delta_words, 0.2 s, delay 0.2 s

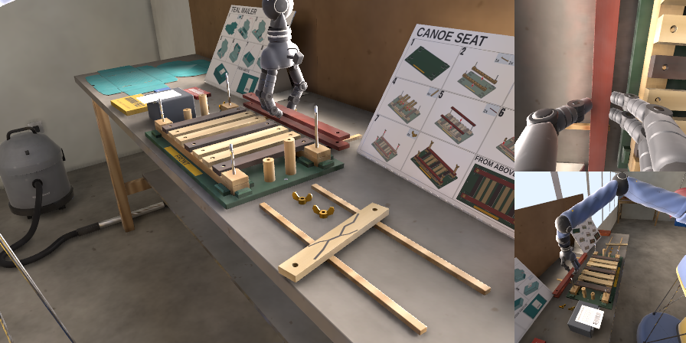R 41 375 1169, 0 100 -1, -86 0 -50, 26, tips 0 -24 176, 15 25 177, -15 24 178. Base. Camera 1244, -3 43 90, 100 8 0

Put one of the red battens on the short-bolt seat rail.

R left 1 up 67 near 1 close 15t500521491i500483495m500481494 B500500500
